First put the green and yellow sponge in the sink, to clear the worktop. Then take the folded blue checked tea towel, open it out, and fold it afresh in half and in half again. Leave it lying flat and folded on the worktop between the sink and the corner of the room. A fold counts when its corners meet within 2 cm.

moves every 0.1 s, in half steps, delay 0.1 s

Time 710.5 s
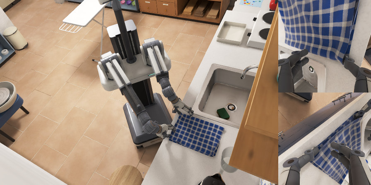C551 R493847426551583521569446548029t500477645i512523647m488523647e450793435 L522844458544587476424550542080t500549646i512452647m488452647e490788497

L503500503
hold
Rt500493502
Lt500502500
hold
L501498503
Rt500493501 L500494500
L497492497t500501500
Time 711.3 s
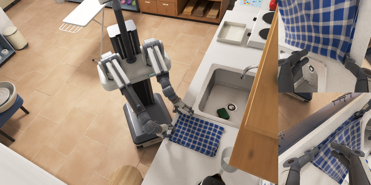C551 R493847426551583521569446548029t500477646i512523647m488523647e450793435 L523844458544587476424550542081t500550646i512452647m488452647e491788498

L493492490t500499500
L490494487t500498500
L488494482
L488492482
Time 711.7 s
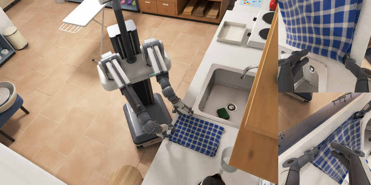C551 R493847426551583521569446548030t500476645i512523647m488523647e450793435 L522843456544586476424550542081t500550646i512452647m488452647e489787495

L492490483
L499490488
L507494490
L510498493
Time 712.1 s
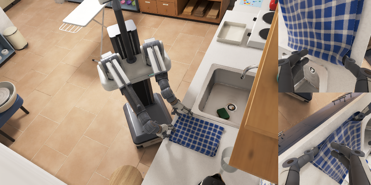C551 R493847426551583521569446548030t500476645i512523647m488523647e450793435 L521841453544586476424550542081t500550646i512452647m488452647e489786493

L506502496
Rt500494502 L503504499
L500506500
L500506500
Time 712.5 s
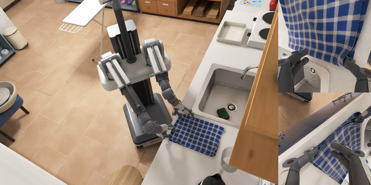C551 R493847426551583521569446548029t500476645i512523647m488523647e450793435 L522842452544586476424550542081t500550646i512452647m488452647e490787491

hold
hold
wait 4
L499500502
hold
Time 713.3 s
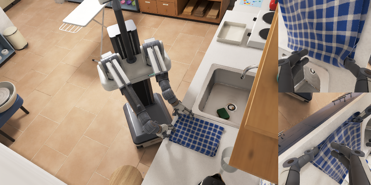C551 R493847426551583521569446548029t500476645i512523647m488523647e450793435 L522843452544586476424550542081t500550646i512452647m488452647e490787491

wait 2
L501498503
hold
L502500505
L502500505
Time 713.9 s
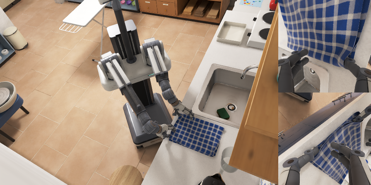C551 R493847426551583521569446548029t500476645i512523647m488523647e450793435 L522843452544586476424550542081t500550646i512452647m488452647e490787492

L503500508
hold
L504500506
Rt500494501 L504500506
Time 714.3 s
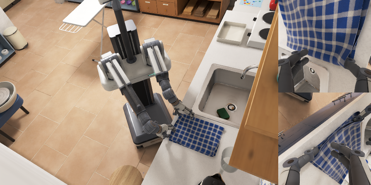C551 R493847426551583521569446548029t500476645i512523647m488523647e450793435 L523843453544586476424550542081t500550646i512452647m488452647e491788493

hold
L500498504
hold
hold
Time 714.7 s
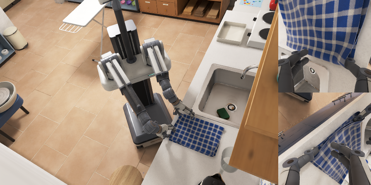C551 R493847426551583521569446548029t500476645i512523647m488523647e450793435 L523844454544586476424550542080t500549646i512452647m488452647e491788494

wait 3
L501500503
hold
L502498505
L503498508
L503500508
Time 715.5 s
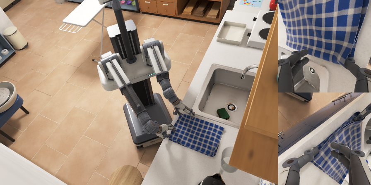C551 R493847426551583521569446548029t500476645i512523647m488523647e450793435 L524844455544586476424550542080t500549646i512452647m488452647e491788494

Rt500494502 L504500506
L504498506
L503498508
hold
